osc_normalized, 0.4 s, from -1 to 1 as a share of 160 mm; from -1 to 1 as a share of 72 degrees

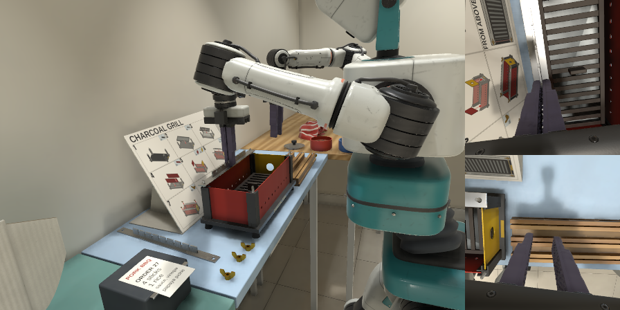R 425 -294 1020, 7 -1 -100, -9 -100 0, 30. L 484 -32 992, 0 0 -100, -100 0 0, 3. Base. Camera 58 763 1279, 45 -85 -29, -89 -44 -8

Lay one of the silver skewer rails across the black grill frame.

[0.000, 0.000, 0.000, 0.000, 0.000, 0.000, 0.52, -0.003, 0.002, -0.026, 0.000, 0.000, 0.000, 0.69, 0.000, 0.000, 0.000]
